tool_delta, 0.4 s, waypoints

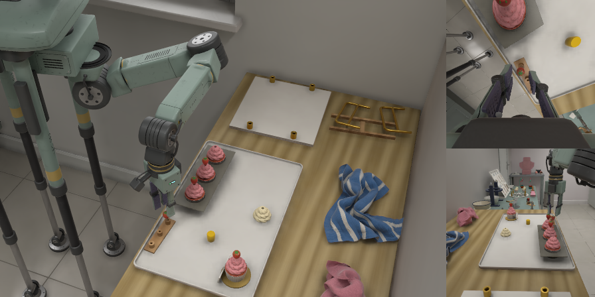R -144 1040 913, 0 100 0, 63 0 -77, 32. Camera 1940, 0 68 74, 100 0 0

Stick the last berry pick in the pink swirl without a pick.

R500500521500500500492
